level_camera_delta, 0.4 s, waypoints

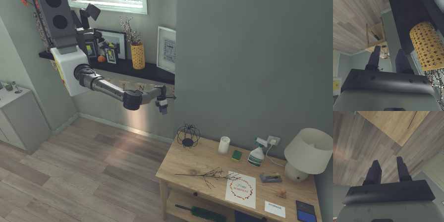R -28 958 1214, 12 97 -23, 41 -26 -88, 40. L -585 778 1959, 44 88 -18, 75 -25 61, 40. Base. Camera 1380, 0 62 79, 100 0 0

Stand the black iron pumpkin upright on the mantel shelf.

R514598440489533495500 L561538367525546495500 B500500500
